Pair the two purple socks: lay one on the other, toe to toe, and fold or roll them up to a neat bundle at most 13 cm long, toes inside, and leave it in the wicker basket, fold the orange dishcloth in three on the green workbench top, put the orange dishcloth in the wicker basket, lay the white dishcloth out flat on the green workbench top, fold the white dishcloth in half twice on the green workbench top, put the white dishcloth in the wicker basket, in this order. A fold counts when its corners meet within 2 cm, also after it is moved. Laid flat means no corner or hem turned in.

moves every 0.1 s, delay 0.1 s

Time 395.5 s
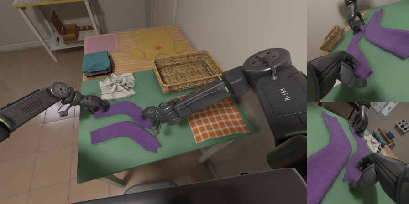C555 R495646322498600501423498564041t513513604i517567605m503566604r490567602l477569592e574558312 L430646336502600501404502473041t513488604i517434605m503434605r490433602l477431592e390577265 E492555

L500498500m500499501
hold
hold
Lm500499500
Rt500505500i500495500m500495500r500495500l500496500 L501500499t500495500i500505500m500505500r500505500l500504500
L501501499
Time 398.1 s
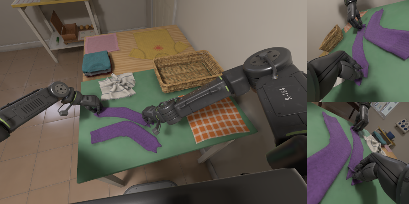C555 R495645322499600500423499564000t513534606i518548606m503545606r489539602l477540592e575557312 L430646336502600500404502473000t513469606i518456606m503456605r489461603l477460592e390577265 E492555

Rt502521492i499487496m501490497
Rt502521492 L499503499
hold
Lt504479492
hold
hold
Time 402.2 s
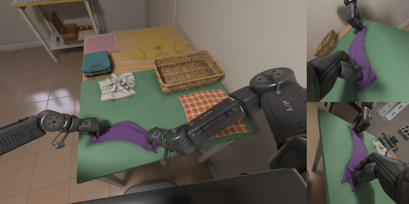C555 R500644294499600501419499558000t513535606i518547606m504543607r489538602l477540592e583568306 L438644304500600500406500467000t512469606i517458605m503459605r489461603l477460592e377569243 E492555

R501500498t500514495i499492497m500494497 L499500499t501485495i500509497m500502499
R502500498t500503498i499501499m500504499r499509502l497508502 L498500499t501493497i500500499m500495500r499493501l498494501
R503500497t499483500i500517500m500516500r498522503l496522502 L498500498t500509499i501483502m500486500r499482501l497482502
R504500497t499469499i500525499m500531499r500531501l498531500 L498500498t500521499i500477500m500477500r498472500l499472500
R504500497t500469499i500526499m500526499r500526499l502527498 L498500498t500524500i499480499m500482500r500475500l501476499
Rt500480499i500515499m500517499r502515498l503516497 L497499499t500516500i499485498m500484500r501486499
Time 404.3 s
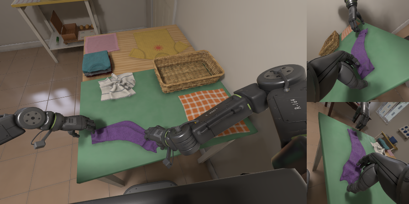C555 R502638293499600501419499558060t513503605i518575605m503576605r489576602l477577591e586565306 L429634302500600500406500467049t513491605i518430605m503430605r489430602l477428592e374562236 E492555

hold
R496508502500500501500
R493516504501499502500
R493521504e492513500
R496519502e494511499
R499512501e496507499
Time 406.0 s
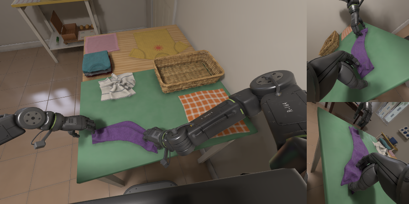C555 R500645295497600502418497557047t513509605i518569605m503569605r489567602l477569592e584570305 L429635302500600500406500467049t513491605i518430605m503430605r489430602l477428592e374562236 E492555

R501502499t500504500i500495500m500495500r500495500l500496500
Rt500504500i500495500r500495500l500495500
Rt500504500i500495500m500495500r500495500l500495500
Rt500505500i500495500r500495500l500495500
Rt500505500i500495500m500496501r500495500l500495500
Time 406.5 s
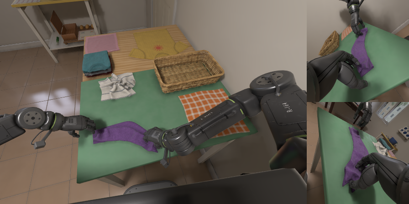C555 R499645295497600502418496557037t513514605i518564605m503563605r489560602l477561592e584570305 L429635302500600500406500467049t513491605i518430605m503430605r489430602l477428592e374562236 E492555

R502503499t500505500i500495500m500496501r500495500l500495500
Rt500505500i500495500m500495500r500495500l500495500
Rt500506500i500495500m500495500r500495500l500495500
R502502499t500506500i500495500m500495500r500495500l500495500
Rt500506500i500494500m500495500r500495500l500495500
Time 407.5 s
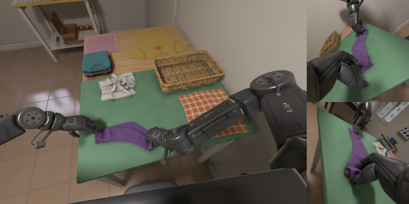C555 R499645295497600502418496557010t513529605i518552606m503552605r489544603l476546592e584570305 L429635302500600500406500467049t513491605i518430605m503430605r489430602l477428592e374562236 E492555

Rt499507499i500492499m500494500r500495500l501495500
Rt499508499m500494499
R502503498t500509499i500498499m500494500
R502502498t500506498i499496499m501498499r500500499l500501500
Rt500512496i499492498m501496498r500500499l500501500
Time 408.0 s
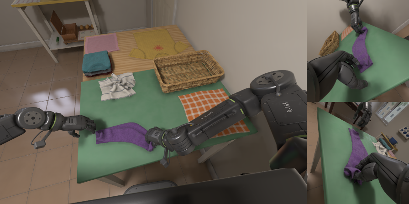C555 R499645295497600502418496557002t513533606i518548606m503548607r489539603l477540592e584569305 L429635302500600500406500467049t513491605i518430605m503430605r489430602l477428592e374562236 E492555

Rt501520493i499486496m501493497r500499500l500499500
Rt502523492i499485495m500492497l500499500
hold
hold
Rm501492497
hold
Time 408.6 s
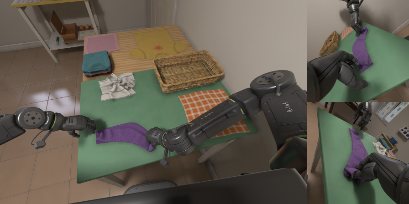C555 R499645295497600502418497557000t513534606i518547607m503547606r489538603l477540592e584569305 L429635302500600500406500467049t513491605i518430605m503430605r489430602l477428592e374562236 E492555

hold
Ri498485495
R500500500t501521492i498486495
R498493502t501520493i498487495
R495484504
R492477505t501519494
R492477505i500488496
R495484503t501518494m501494497
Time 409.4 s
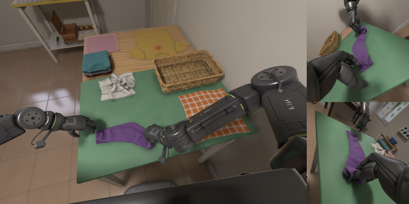C555 R498640296498600502418497557000t513534606i517547607m503546606r489538603l477540592e583567306 L429635302500600500406500467049t513491605i518430605m503430605r489430602l477428592e374562236 E492555

hold
hold
hold
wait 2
R491494504497496495500
R482488508495491490500e465465520
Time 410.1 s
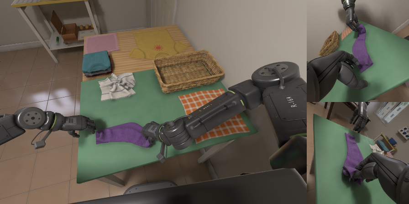C555 R497637297498600502418497557000t513534606i518547607m503546606r489538603l477540592e582564307 L429635302500600500406500467049t513491605i518430605m503430605r489430602l477428592e374562236 E492555

R474483511493488486500
R472482511492487485500
R471484511492486485500
R471487511492486485500
R470493512494486485500m500494498e443471503
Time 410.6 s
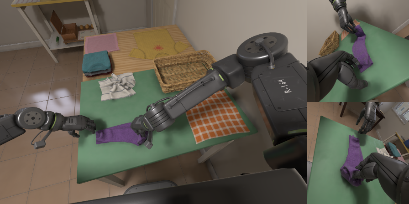C555 R488632301516598493411517543000t513534606i518547607m503546606r489538603l477540592e565548315 L429635302500600500406500467049t513491605i518430605m503430605r489430602l477428592e374562236 E492555

R469498512495486485500e448490500
R468503511496485485500e453507498
R469506510496484486500e457519496 Le500498502
R471509509496484486500e456525494
R474511508497485486500e460528492
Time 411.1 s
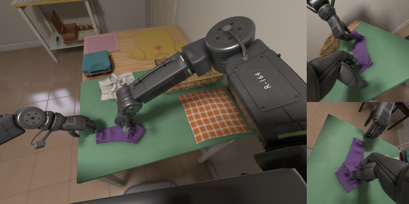C555 R475631306539592492411540522000t513534606i518547607m503545606r489538603l477540592e543543315 L429634302500600500406500467049t513491605i518430605m503430605r489430602l477428592e374562236 E492555

R480517505497489488500e467533491
R488522503498493491500e476535491
R495524501499497494500e487534492
R500521500500499496500e494530493
R502514499e498522495
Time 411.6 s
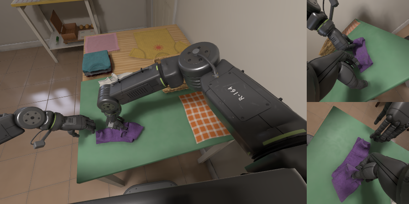C555 R467638309555583495417555506000t514534606i518547607m503545606r489538603l477540592e530556312 L429634302500600500406500467049t513491605i518430605m503430605r489430602l477428592e374562236 E492555

R502507499501500499500
hold
hold
hold
hold
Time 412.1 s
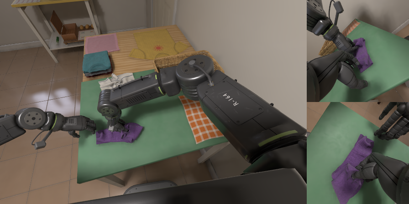C555 R468642309557582496418557507000t514534606i518547607m503545606r489538603l477540592e530562311 L429635302500600500406500467049t513491605i518430605m503430605r489430602l477428592e374562236 E492555

Rt500517494
Rt500510497i500494498m501500499r500505500l499504500
Rt499496499i500505499m500508499r499511501l497515501
Rt499487498i500514500m500513499r500519500l500519500
Rt499485498i499513498m500513499r500514500l501516500
Rr501508499
Rt500494500i500503499r501506499l501505499
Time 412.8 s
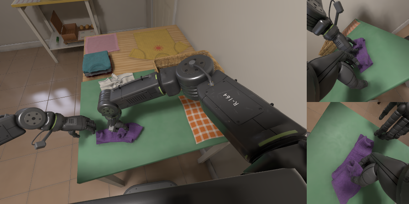C555 R468642309557582496418557507023t513522604i518558606m503558605r489555603l476558592e530562311 L429635302500600500406500467049t513491605i518430605m503430605r489430602l477428592e374562236 E492555

Rm500501500
hold
hold
R500494499t500498500i500502500m500502500r500503500l500503500
R498489500t500492500i500508500m500508500r500508500l500508500e500502500
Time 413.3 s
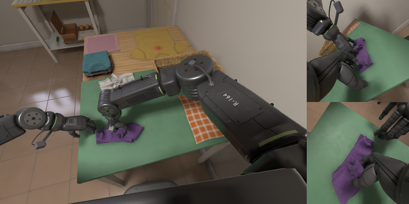C555 R468642309557582496418557507029t513518605i518560605m503560605r490560602l477562591e530562311 L429635302500600500406500467049t513491605i518430605m503430605r489430602l477428592e374562236 E492555

R493483500t500490500i500511500m500510500r500511500l500508500e499504499
R489480500m500508500e496506498
R486477500i500504500e493505497
R488477501500501501500l500502500e495504498
R505480507502506504500e515498505 L504500500
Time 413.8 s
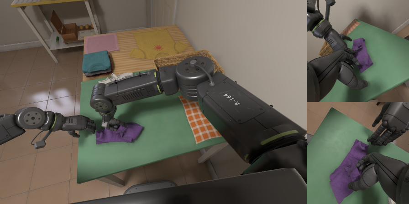C555 R463634309557582496418557507049t513509605i518570605m503570605r490571602l477570591e529562310 L429634302500600500406500467049t513491605i518430605m503430605r489430602l477428592e374562236 E492555

R526486514505513508500l500502500e540491512 L508501500500501499500
R545489519507519512500 L511502500
R555490521508522515500 L513503500501502499500
R558490522508523516500 L512503500
R558490522508523516500 L511503500
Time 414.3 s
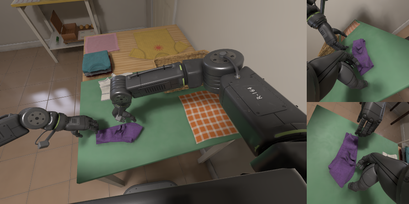C555 R476629316543590492415543529049t513508605i518570605m503570605r490571602l477573591e546560314 L432635302501600500405502469049t513491605i518430605m503430605r489430602l477428592e374563238 E492555

R557491522508523516500 L510502500500501499500
R557491521508523515500 L509502500
R555491520508523515500e567499478 L509502500500502499500
R552492519508521514500 L509502500
R547493517507519512500 L509502500
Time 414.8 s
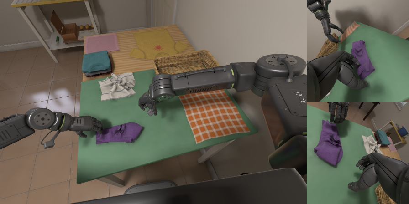C555 R498625326517598493423518561049t513508605i518570605m503570605r490571602l477573591e579560310 L436637302503600500405503470049t513491605i518430605m503430605r489430602l477428592e375565240 E492555

R542494515506517511500 L508502500501501500500
R536494513505515509500 L508502500
R530496511504512508500 L507502500
R520497507503508505500 L505501500500501500500
hold
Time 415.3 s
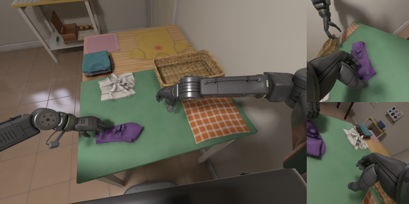C555 R514623332501600499437502578049t513508605i518570605m503570605r490571602l477573591e599560299 L439638303503600501404503472049t513491605i518430605m503430605r489430602l477428592e376566241 E492555

hold
hold
hold
hold
L501509499
L502519499500499499500
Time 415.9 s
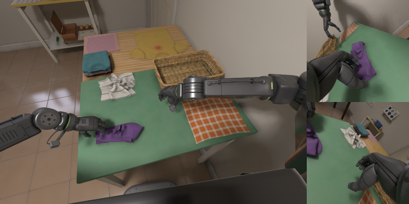C555 R515623333500600500439500579049t513508605i518570605m503570605r490571602l477573591e601560297 L439638303503600501404503472049t513491605i518430605m503430605r489430602l477428592e376567242 E492555

L503523499
L503520500
L502512499
hold
hold
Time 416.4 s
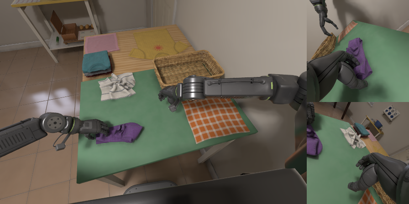C555 R515623333500600500439501579049t513508605i518570605m503570605r490571602l477573591e601560297 L440645303504600501404504471048t513491605i518431605m503431605r489430602l477428592e378570243 E492555

R501500499
Lm501499500
Lt500499500
Lt500495500i500505500m500505500r500505500l500505500
hold
Lr500505500l500505500
L500502499t500496500i500505500m500504501r500505500l500505500
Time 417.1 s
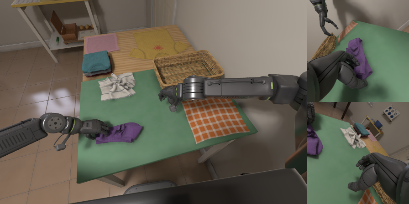C555 R515623333500600500439501579049t513508605i518570605m503570605r490571602l477573591e601560297 L440645303504600501404504471043t512489605i517433605m503433605r489434602l477432592e377571243 E492555

Lt500495500i500505500m500504501r500505500l500505500
Li500505500m500505500r500505500l500505500
L499502499t500495500i500505500m500505500r500505500l500505500
L499502499500500501500t500495500i500505500m500505500r500505500l500505500
Lt500495500i500505500m500505500r500505500l500505500
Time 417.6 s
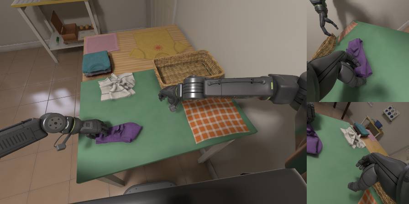C555 R515623333500600500439500579049t513508605i518570605m503570605r490571602l477573591e601560297 L440645303504600501404505471033t513483605i517438605m503438605r489441602l477439592e377571244 E492555

Lt500495500i500506500m500505500r500506500l500505500
Lt500494500i500506500m500505500r500506500l500505500
Lt500494500i500506500m500505500r500506500l500505500
Lt500495499i500507499m500505500r500506500l500505500
Lt500494499i500507499m500505500r500506500l500505500
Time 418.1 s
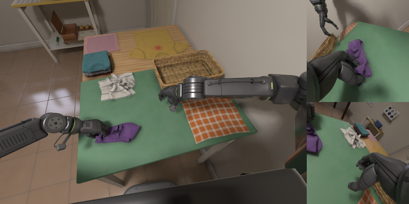C555 R515623333500600500439500579049t513508605i518570605m503570605r490571602l477573591e601561297 L440645303504600501404504471019t513476605i517443606m503444605r489449602l477447592e377571244 E492555

Lt500494500i500506500m500505500r500506500l500505500
Lt500496500i500505500m500504500r500506500l500505500
Lt500496500i500505500m500504500r500506500l500505500
Lt500495500i500507500m500505501r500506499l500505500
Lt500495500i500505500m500505500l500505500
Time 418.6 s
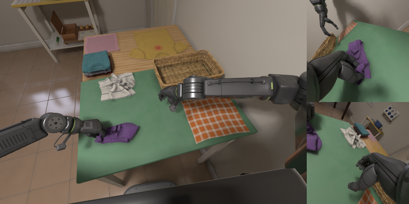C555 R515623333500600500439500579049t513508605i518570605m503570605r490571602l477573591e601561297 L440645303504600501404504471007t513470605i517450606m503451605r489458603l476455592e377571244 E492555

Lt500494500i500501499m500505500l501504500
L498502498t500492499m501507499
Li500502499m501502499r500499500
L498503499t501489496i500509498m501503498
L499503499t501483494i500512497m500504498
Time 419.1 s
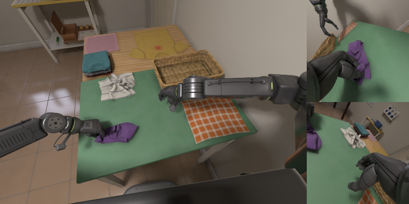C555 R515623333500600500439501579049t513508605i518570605m503570605r490571602l477573591e601560297 L440645303504600502404504472003t513468606i517451606m503454606r489462602l477460592e377570244 E492555

Lt502479491i499514495m500506497
hold
L499502498r500501500
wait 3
Lt502480492
hold
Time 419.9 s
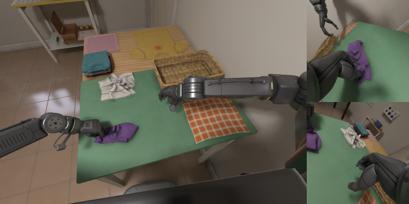C555 R515623333500600500439500579049t513508605i518570605m503570605r490571602l477573591e601560297 L440645303504600501404504472001t513467605i517453606m503454605r489462602l477460592e377570243 E492555

L500499500t502482493i500512496m501505498
L502491500t501483493i500511496
L504482501t501484494
L506474501
L507474500t501484494i499509496m500504498
L506482500i499509497
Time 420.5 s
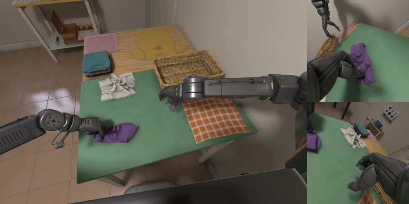C555 R515623333500600500439501579049t513508605i518570605m503570605r490571602l477573591e601560297 L442639303504600501404504471001t513467605i518453606m504454605r489462602l477460592e377569243 E492555

Lt501485495
hold
L500499499
Lm500504499
L501499499
L509492501499503505500
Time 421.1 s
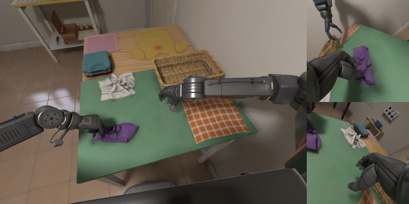C555 R515623333500600500439501579049t513508605i518570605m503570605r490571602l477573591e601560297 L442636303504600501404504471001t513468606i518453606m503454606r489462602l477460592e377567243 E492555

L519483504497506511500
L527476507496509517500
L531476508496510520500
L532480509497509521500
L533484509497509521500
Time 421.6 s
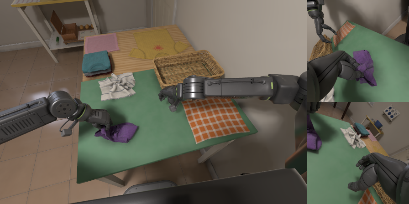C555 R515623333500600500439501579049t513508605i518570605m503570605r490571602l477573591e601560297 L451629306485599497403485482001t513468606i518454606m503454606r489462602l477460592e380568253 E492555

L532490507497509521500e535495556
L532495506498509521500e539489556
L531502503499509522500e543485554
L530507502500509522500e547485550
L529512500500509521500e551486546
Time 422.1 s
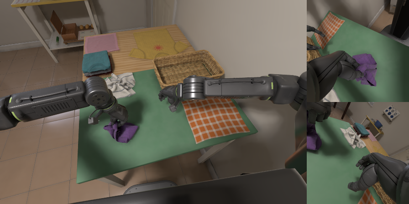C555 R515623333500600500439501579049t513508605i518570605m503570605r490571602l477573591e601560297 L463627309455589498411455495001t513468606i518454606m503455606r489462602l477460592e394566276 E492555

L527516499500508520500e552488540
L522522499500505518500e551491533
L517527499500502515500e546495525
L509528499501501511500e535497517
L502525499e524496511
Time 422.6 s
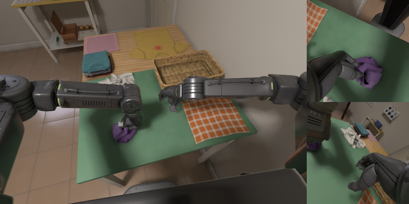C555 R515623333500600500439500579049t513508605i518570605m503570605r490571602l477573591e601561296 L472635309432573502427432502001t513468606i518454606m503455606r489462602l477460592e415561292 E492555

L499516499500500503500e513496506
L498508499500500501500e506496503
hold
hold
hold
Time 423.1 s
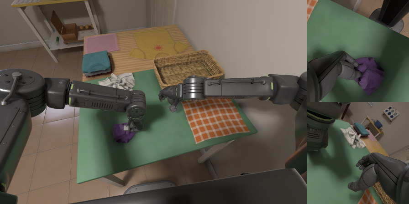C555 R515623333500600500439500579049t513508605i518570605m503570605r490571602l477573591e601560296 L472640309429570502430429502001t513468606i518454606m503455606r489462602l477460592e422560295 E492555

hold
hold
L498500499
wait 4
Lt500490496i500505498m500500499r500496501l498496501
Lt500503499i500494500m500492500r499487501l497487501
Lt499514499i500486500m500486500r500478501l498480501
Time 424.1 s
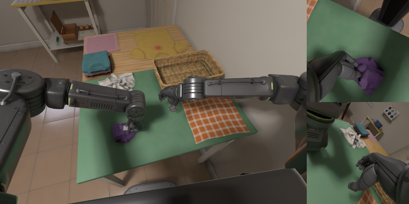C555 R515623333500600500439500579049t513508605i518570605m503570605r490571602l477573591e601561296 L471641309429571502430429502001t513468606i518454606m503454606r489461602l477459592e422560295 E492555

Lt499516499i500484499m500485500r500484500l501480500
Lt500514500r501492499l502488499
Lt500507500i500491499r501494499l502494499
Lt500502500i500493500l501498499
Lr500496500
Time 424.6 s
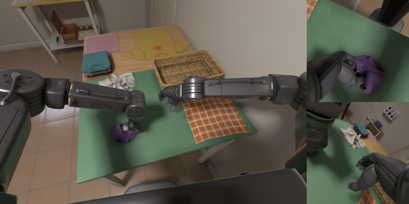C555 R515623333500600500439500579049t513508605i518570605m503570605r490571602l477573591e601560297 L471640309429570502430429502031t513483605i518440605m503439605r489441602l477437592e422560295 E492555

hold
Li500495501m500499500
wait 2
Lm500499500
L500498499
L502494499e502494502
L505489498e505487504
L511485498e512481507
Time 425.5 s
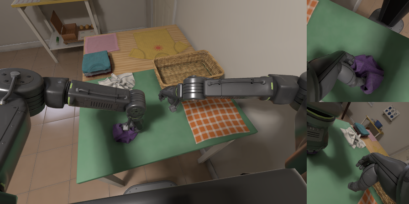C555 R515623333500600500439501579049t513508605i518570605m503570605r490571602l477573591e601560297 L472639309429571502429429502034t512484605i518436605m503437605r489438602l477436592e422559295 E492555

L516482498e519476509
L520479498i500501500e522475509
R495500497500501501500 L512479499501497497500i500503500e508478504
R482502491500504501500 L490480502502491490500t500497500i500501500m500501500r500503500l500503500
R468504485500506502500 L466481504503485484500t501500500i500503500r500499500l500499500
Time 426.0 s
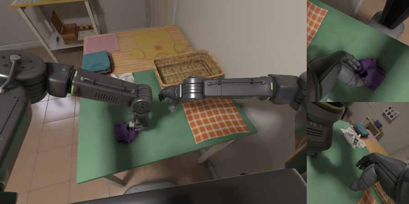C555 R514623332500600500439500580049t513508605i518570605m503570605r490571602l477573591e600561297 L477632309430571502429430501034t512484605i518436605m503437605r489438602l477436592e427550298 E492555

R455505480500508502500e464518520 L449482504504482479500t500501500r500499500l500499500e419497462
R449505477499509502500 L443482504505480477500t500501500
R449506475499510502500 L442482504505479476500
R450506475499510503500 L443483504505479477500
R451507475499510503500e447523514 L444485502505478478500
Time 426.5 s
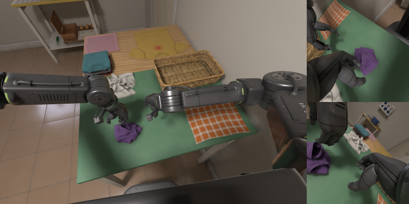C555 R496626324497600498450500586049t513508605i518570605m503570605r490571602l477573591e587568304 L459625311457590491414456475033t513483605i518438605m503438605r489437602l477436592e398548283 E492555

R452506477499510503500e445514514 L445488498506477480500
R455506478500509502500e444501515 L447492494508476482500
R458505480500508502500e446493514 L449495491509475485500
R463504482500507502500e450490511 L453497488510475487500
R468504484500507502500e455490508 L457498487509476489500
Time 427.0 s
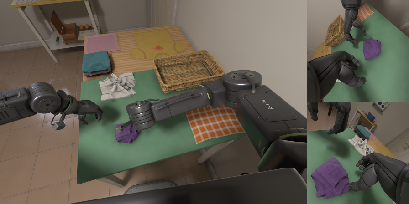C555 R477629315493600498462499592049t513508605i518570605m503570605r490571602l477573591e565573310 L437621310487599492419485443033t513483605i518438605m503438605r489437602l477436592e377549253 E492555

R473503486499506502500e460490505 L462499488508478490500
R479502489e468490503 L471499490506483492500
R488501493500502501500e481492502 L482500494504489496500
Re491496501
R500500499500501500500
